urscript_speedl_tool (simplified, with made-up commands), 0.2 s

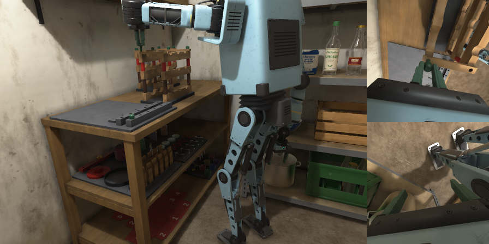R 559 740 1333, -14 99 -4, -93 -14 -34, 110. L -235 -7 1366, 0 100 1, 89 0 -46, 20. Base. Camera 1172, -1 32 95, 100 4 0

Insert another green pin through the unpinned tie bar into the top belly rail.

right: speedl(in_tool([0.000, 0.000, 0.000, 0.00, 0.00, 0.00]), a=5)
right: rq_move(0)
left: speedl(in_tool([-0.001, -0.001, 0.018, 0.04, -0.01, 0.00]), a=5)
left: rq_move(253)
set_base([0.000, 0.000, 0.00])
